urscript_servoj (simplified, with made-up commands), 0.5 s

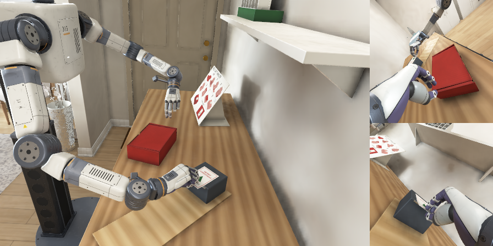R joints 13 28 -6 61 127 -44 -113, 627 -306 912, 65 37 -67, 50 46 73, 5, tips 15 35 125, 24 55 126, 6 55 126, -10 40 66, -22 39 59. L joints 51 46 -72 86 110 -55 -72, 508 140 956, 0 -17 -99, 2 98 -17, 10, tips 15 -35 124, 23 -59 126, 6 -59 125, -10 -40 66, -21 -39 60. Torso joints 857. Camera 574 -954 1485, 2 89 -46, 100 1 6
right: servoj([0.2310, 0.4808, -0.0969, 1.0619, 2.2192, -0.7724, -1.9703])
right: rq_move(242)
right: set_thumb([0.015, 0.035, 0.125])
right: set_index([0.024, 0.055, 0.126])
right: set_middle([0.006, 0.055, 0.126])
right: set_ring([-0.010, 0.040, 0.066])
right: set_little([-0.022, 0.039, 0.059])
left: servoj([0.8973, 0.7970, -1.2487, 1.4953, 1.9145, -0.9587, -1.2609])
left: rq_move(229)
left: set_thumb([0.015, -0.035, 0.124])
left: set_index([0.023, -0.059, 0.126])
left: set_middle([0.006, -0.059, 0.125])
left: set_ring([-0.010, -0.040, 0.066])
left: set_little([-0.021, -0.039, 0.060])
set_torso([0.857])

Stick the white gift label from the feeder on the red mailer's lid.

right: servoj([0.2330, 0.4803, -0.0971, 1.0577, 2.2191, -0.7742, -1.9714])
right: rq_move(255)
right: set_thumb([0.016, 0.053, 0.119])
right: set_index([0.021, 0.044, 0.122])
right: set_middle([0.006, 0.047, 0.121])
right: set_ring([-0.010, 0.040, 0.063])
right: set_little([-0.021, 0.039, 0.056])
left: servoj([0.8982, 0.7958, -1.2492, 1.4944, 1.9139, -0.9594, -1.2591])
left: rq_move(228)
left: set_thumb([0.015, -0.034, 0.124])
left: set_ring([-0.010, -0.040, 0.067])
